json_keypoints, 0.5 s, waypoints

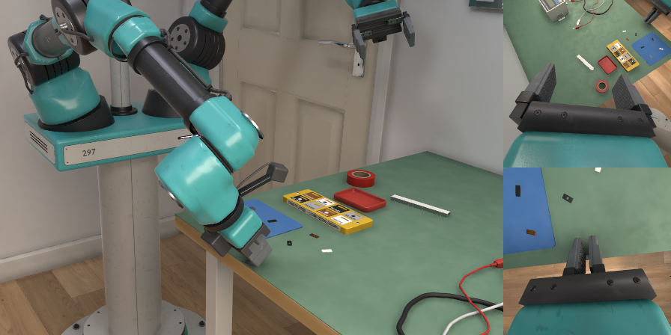R 796 -129 21, -1 62 -79, 100 2 0, 10. L 604 337 299, 76 -39 -52, -58 -77 -27, 94. Camera 1426 -602 442, -76 55 -34, 58 81 3
{"right": {"points": [797.1, -202.8, 115.7, 780.9, -129.2, 21.2, 810.9, -128.7, 21.2]}, "left": {"points": [512.6, 384.4, 361.3, 570.9, 293.6, 283.7, 637.0, 381.3, 314.5]}}

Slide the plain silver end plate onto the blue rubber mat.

{"right": {"points": [797.1, -204.8, 115.8, 780.9, -131.2, 21.2, 810.9, -130.7, 21.2]}, "left": {"points": [512.7, 384.4, 361.3, 570.9, 293.6, 283.7, 637.0, 381.3, 314.5]}}
